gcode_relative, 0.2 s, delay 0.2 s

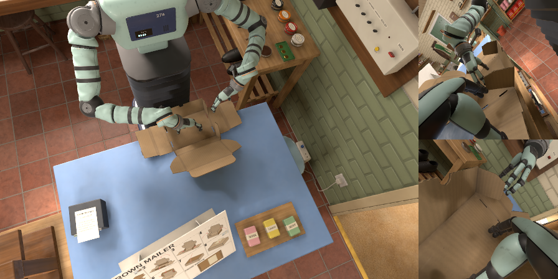R 423 35 873, 12 0 -99, 9 100 1, 81, tips 13 -8 103, 18 89 104, 3 91 105. L 367 213 922, 11 -9 -99, -31 94 -12, 81, tips 13 12 103, 18 -89 104, 3 -91 104. Base. Camera 869 -131 2031, -30 19 -93, 35 93 8

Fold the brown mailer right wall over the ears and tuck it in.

T1 G91 G1 X0.0 Y0.0 Z0.0 A0.0 B0.0 C0.0 S70.7
T2 G91 G1 X7.8 Y1.5 Z12.9 A-7.7 B8.2 C6.1 S80.6
T2 M100 (thumb) 0.0 -0.9 0.0
T2 M100 (index) -0.2 1.2 1.0
T2 M100 (middle) 0.0 1.5 0.1
